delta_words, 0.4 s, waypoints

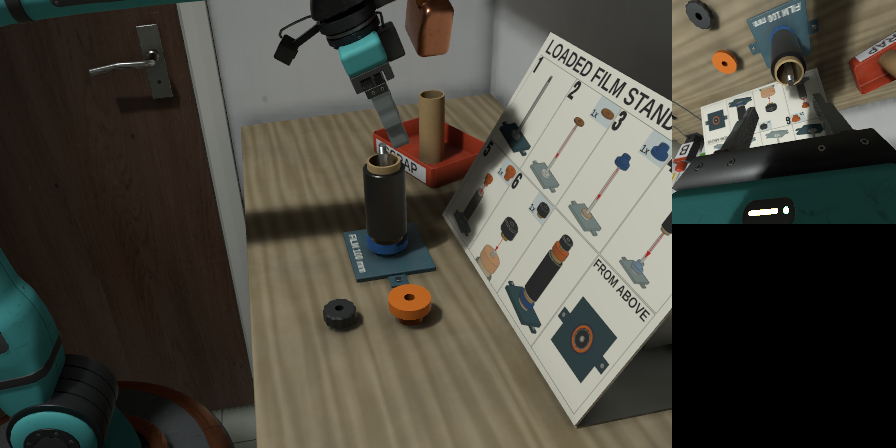R 45 325 754, 34 94 2, -6 0 100, 76. Camera 1391, -4 53 85, 100 8 0

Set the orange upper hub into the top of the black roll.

R right 2 down 25 near 87 cw 6 tipright 1
